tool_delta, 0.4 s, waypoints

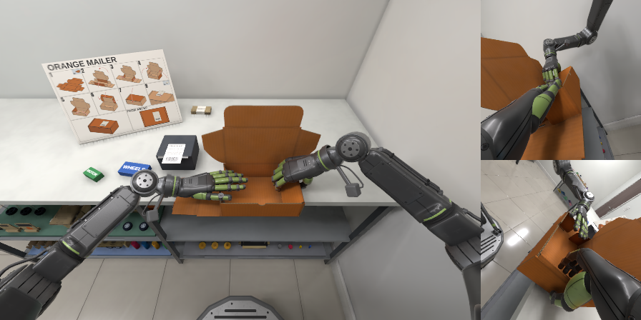R 155 504 353, -4 98 17, -100 -4 -1, 46, tips 16 19 124, 21 81 125, 4 78 125, -12 77 121, -27 79 109. L -61 531 315, 54 84 -1, -82 52 -22, 29, tips 56 -104 74, 26 -142 99, 4 -153 102, -17 -145 97, -39 -123 85. Base. Head 0 47. Camera 1337, 0 73 68, 100 0 0

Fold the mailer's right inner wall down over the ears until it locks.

R500489507494511501484t500509499i500492499m500493500r500494500l500494500 L502506507497502499501t499500501i500498497m500501500r499500501l501506507 B500500500
